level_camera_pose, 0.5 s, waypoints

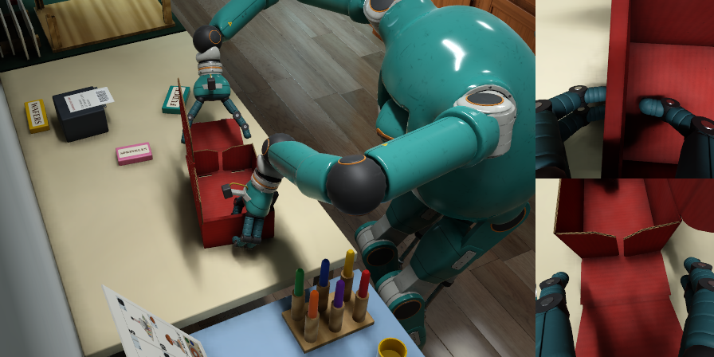R -122 967 1223, 9 74 -67, -99 -2 -15, 126, tips 0 -77 144, 12 77 146, -12 77 146. L -61 1022 941, -39 91 -14, -23 5 97, 30, tips 0 24 129, 12 -23 131, -12 -23 131. Base. Camera 1039, 0 67 74, 100 -1 0
R470742556509574433401498485126t500500500i500500500m500500500 L485755485461591486477505597030t500500500i500500500m500500500 B500500500

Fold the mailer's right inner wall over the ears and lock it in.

R469741558505577437400506499110t500514501i500485501m500485501 L485756485461591486477505597021t500496500i500505500m500505500
